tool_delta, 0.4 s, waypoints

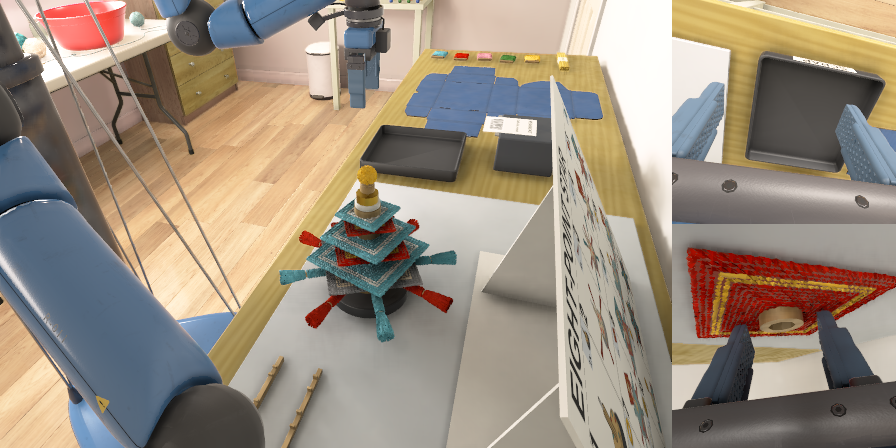R -20 441 11, 36 70 -61, 86 0 51, 54. L 40 312 853, 0 100 0, 31 0 95, 94. Base. Camera 473, -3 59 80, 100 6 0

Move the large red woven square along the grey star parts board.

R500500500500500500446 L500500500 B500500500
